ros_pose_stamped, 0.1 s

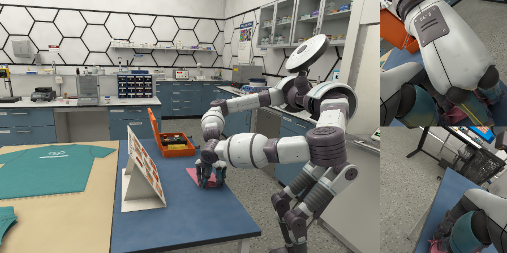R 624 203 821, -1 0 -100, -4 100 0, 0, tips 20 50 153, 34 64 155, 9 70 154. L 710 216 821, 2 1 -100, -27 96 0, 0, tips 21 -43 153, 34 -64 155, 10 -61 154. Base. Camera 903 1322 1445, -10 -95 -28, -99 10 3
right_pose: {position: {x: 0.6236, y: 0.2035, z: 0.8212}, orientation: {x: 0.022, y: -1.000, z: -0.001, w: 0.006}}
right_gripper: {position: 0.0000}
right_thumb: {thumb_x: 0.0198, thumb_y: 0.0504, thumb_z: 0.1531}
right_index: {index_x: 0.0341, index_y: 0.0645, index_z: 0.1555}
right_middle: {middle_x: 0.0085, middle_y: 0.0696, middle_z: 0.1537}
left_pose: {position: {x: 0.7099, y: 0.2164, z: 0.8214}, orientation: {x: -0.134, y: 0.991, z: 0.002, w: 0.012}}
left_gripper: {position: 0.0000}
left_thumb: {thumb_x: 0.0214, thumb_y: -0.0428, thumb_z: 0.1535}
left_index: {index_x: 0.0338, index_y: -0.0641, index_z: 0.1547}
left_middle: {middle_x: 0.0101, middle_y: -0.0610, middle_z: 0.1544}
base: {forward: 0.0000, left: 0.0000, turn_left: 0.000}

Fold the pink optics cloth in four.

right_pose: {position: {x: 0.6244, y: 0.2022, z: 0.8242}, orientation: {x: 0.022, y: -1.000, z: 0.000, w: 0.006}}
right_thumb: {thumb_x: 0.0235, thumb_y: 0.0687, thumb_z: 0.1465}
right_index: {index_x: 0.0312, index_y: 0.0537, index_z: 0.1514}
right_middle: {middle_x: 0.0082, middle_y: 0.0632, middle_z: 0.1511}
left_pose: {position: {x: 0.7099, y: 0.2164, z: 0.8245}, orientation: {x: -0.134, y: 0.991, z: 0.001, w: 0.011}}
left_thumb: {thumb_x: 0.0235, thumb_y: -0.0619, thumb_z: 0.1475}
left_index: {index_x: 0.0314, index_y: -0.0560, index_z: 0.1511}
left_middle: {middle_x: 0.0083, middle_y: -0.0528, middle_z: 0.1497}
base: {forward: 0.0000, left: -0.0001, turn_left: 0.000}
